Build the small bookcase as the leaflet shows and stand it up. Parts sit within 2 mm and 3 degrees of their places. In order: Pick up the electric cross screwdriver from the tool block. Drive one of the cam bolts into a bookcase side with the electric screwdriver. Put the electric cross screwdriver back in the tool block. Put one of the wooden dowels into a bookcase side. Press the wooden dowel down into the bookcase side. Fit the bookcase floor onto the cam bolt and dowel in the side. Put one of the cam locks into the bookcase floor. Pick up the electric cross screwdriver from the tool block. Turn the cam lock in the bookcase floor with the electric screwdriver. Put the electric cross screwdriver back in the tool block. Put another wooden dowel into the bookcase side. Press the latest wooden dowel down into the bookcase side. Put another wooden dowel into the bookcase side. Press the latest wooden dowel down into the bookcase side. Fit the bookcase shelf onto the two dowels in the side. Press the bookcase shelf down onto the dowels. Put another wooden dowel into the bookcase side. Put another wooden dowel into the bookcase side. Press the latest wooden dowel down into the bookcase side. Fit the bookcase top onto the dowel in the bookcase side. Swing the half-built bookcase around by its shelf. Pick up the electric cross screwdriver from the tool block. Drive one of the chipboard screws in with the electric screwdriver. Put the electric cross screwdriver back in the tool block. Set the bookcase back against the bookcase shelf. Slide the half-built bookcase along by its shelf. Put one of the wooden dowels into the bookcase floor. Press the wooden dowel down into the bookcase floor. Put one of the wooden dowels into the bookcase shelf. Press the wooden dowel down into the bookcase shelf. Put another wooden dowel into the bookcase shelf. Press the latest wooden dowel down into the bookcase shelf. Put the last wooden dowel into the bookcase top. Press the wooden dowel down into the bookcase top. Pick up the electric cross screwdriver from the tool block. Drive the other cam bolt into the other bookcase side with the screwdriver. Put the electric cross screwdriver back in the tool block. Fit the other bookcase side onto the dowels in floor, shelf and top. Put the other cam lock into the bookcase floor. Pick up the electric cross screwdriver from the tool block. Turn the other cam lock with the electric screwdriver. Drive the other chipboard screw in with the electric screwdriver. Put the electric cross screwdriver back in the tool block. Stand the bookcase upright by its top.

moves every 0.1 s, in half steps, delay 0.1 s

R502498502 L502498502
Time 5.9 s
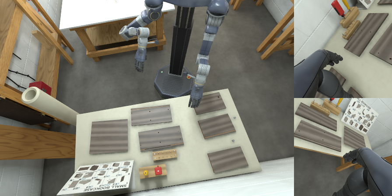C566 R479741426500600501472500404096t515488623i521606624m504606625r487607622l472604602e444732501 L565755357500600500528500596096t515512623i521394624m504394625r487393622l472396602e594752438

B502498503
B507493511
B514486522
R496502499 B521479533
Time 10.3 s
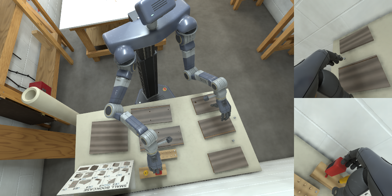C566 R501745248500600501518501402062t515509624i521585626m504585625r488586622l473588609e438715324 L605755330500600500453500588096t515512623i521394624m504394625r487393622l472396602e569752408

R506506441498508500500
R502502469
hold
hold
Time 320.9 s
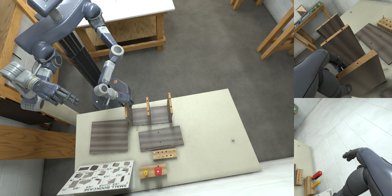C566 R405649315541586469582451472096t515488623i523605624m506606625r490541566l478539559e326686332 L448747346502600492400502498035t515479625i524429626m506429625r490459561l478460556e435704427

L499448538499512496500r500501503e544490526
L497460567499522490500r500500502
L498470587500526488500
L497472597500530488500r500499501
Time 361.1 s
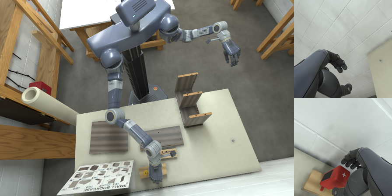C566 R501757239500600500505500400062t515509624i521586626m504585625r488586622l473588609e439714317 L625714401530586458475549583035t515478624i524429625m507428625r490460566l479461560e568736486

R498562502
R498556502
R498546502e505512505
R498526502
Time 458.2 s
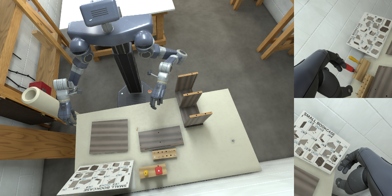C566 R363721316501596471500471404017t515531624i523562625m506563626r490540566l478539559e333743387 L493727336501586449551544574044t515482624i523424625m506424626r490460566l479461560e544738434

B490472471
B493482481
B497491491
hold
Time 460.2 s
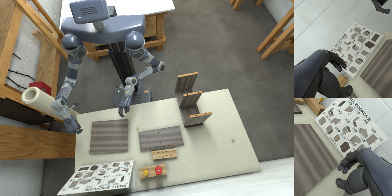C566 R362769308503600491551491415017t515531624i523562625m506563626r490540566l478539559e330754402 L438765336498579439532558575044t515482624i523424625m506424626r490460566l479461560e506763435

R527588472509468505500 L422572506486478514500e460522459
R529588472509468505500 L422572504486476514500e446526455
R527580474506472503500 L424570504486476516500e428528463
R519564479504478503500 L424570504486476516500e411526480
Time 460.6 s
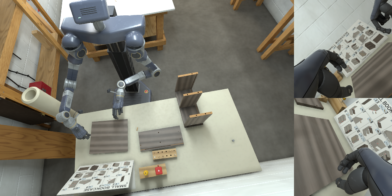C566 R368789302501600498570498429017t515531624i523562625m506563626r490540566l478539559e333751394 L421781336501573431512568572044t515482624i523424625m506424626r490460566l479461560e495768426

R513540488504486501500 L432564503488478514500e403522501
R506514497502494500500 L444552505489482512500
L465534507493488507500
L486514504
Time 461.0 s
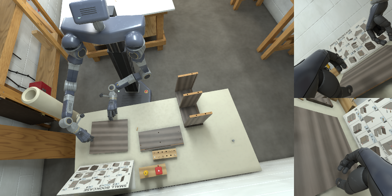C566 R369794300501600500575500434017t515531624i523562625m506563626r490540566l478539559e334750390 L409792337505567426497574567044t515482624i523424625m506424626r490460566l479461560e476771429

R502498502
hold
hold
hold
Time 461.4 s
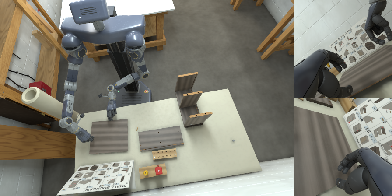C566 R369794300501600500575500434017t515531624i523562625m506563626r490540566l478539559e334750390 L409793337505567426496574567044t515482624i523424625m506424626r490460566l479461560e475771429

hold
R502498502 L504500501
hold
hold
hold
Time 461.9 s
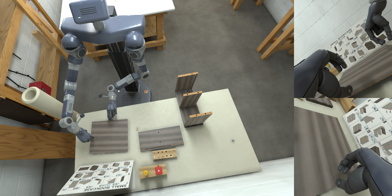C566 R369794300501600500575500434017t515531624i523562625m506563626r490540566l478539559e334750390 L409793337505567426496574567044t515482624i523424625m506424626r490460566l479461560e476771429

R503514506498500502500 L503508504500502502500
R503530508 L503516506
R503536508 L503520506500502502500
R503532504 L503518504
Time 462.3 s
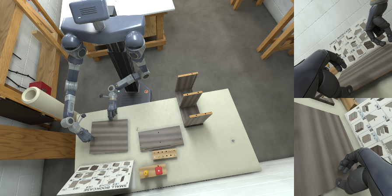C566 R370799301500600500575500434017t515531624i523562625m506563626r490540566l478539559e336751392 L409796337504567426496574567044t515482624i523424625m506424626r490460566l479461560e477771428

R500526502 L502516502
R500520502 L500514502
R500514502 L500510502
R501514504
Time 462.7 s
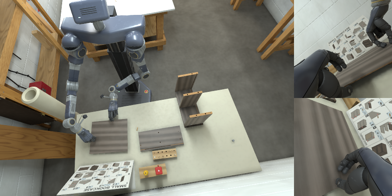C566 R370803301500600499575499433016t515531624i523561625m506562625r490540566l478539559e337752392 L409799338503567426496574567044t515482624i523424625m506424626r490460566l479461560e476771428

R501514504
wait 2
Ri501503502
L500500500
L501502492
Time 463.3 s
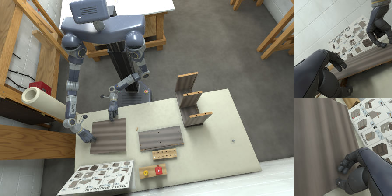C566 R370804300501600499575499433016t515531624i523560625m506562625r490540566l478539559e337752392 L409799337503567426496574567044t515482624i523424625m506424626r490460566l479461560e476771429

Ri501504501 L502502482500500498500
L502502471
Ri500505501 L504504467
L502504469
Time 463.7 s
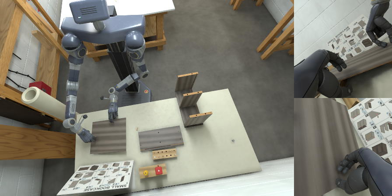C566 R370804300501600499575499433016t515531624i524561625m506562625r490540566l478539559e337752392 L409800332504567426497574567044t515482624i523424625m506424626r490460566l479461560e471771430

L503502473
Ri501505501 L502500484
L501498492
R501506504i501506501 L501490496
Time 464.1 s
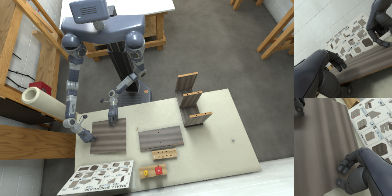C566 R370804301501600499575499433016t515531624i524561625m506562625r490540566l478539559e337752392 L409800328504568426497574567044t515482624i523424625m506424626r490460566l479461560e468771431

R501504504i501506502 L502480498
R503496504 L500474500
R503488504 L502468498
R503474504 L501464496
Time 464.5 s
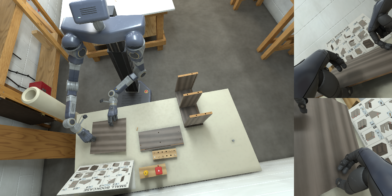C566 R370803301500600500575500433018t515531624i524564626m506562625r490540566l478539559e336752392 L409796327504567426497574567046t514485625i523424625m506424626r490460566l479461560e468771431

R503462504i500502500 L501460496
R501450504i500501500 L501450492502500502500t501497500
R500442502i500499500 L502442488506500501500
R500436502t501500500i499497499 L503436479512500500500t501497500
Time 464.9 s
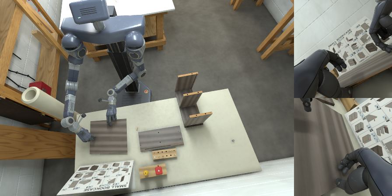C566 R370794301500600500575500433018t514531624i524566626m506562625r490540566l478539559e335750391 L410787325504569427497573568045t515484625i523424625m506424626r490460566l479461560e467771432

R502436502i499496499 L503438475514500500500
R502458502 L502458484510500501500
L501484496
hold
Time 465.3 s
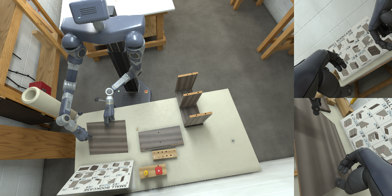C566 R370784301500600500575500434016t515531624i523563626m506562625r490540566l478539559e333748390 L410777321504575433497567575044t515482625i523424625m506424626r490460566l479461560e458770434

hold
hold
hold
Lt500499499
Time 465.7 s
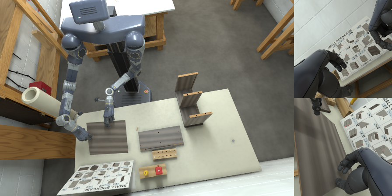C566 R370784301500600500575500434016t515531624i523562625m506562625r490540566l478539559e333748390 L410777321504574433497567574044t515482624i523424625m506424626r490460566l479461560e459770434

hold
Lt499499499
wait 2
L504498503
L507498505t500498501 B502499500
L509498509 B504496500
